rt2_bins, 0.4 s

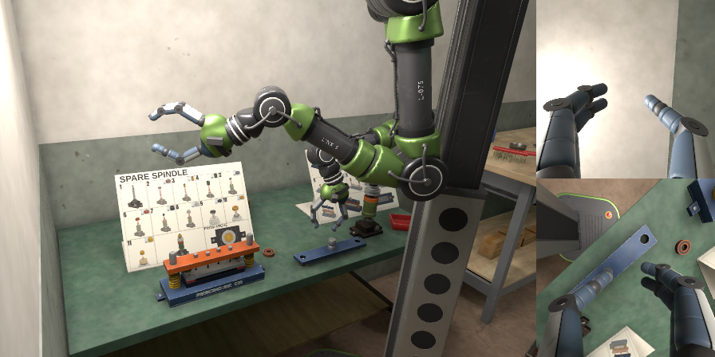R 195 -91 904, 14 14 -98, 97 17 16, 42, tips 0 -30 146, 12 29 147, -12 29 147. L 511 355 1285, 96 29 4, 4 1 -100, 50, tips 0 35 145, 12 -33 146, -12 -33 147. Base. Camera 103 1019 1489, 24 -90 -37, -96 -27 4

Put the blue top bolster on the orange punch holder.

0 119 119 129 121 140 49 169 128 128 128 128 128 128 128 128 128 128 128 128 128 128 128 153 128 128 128 128 128 128 128 128 128 128 128 128
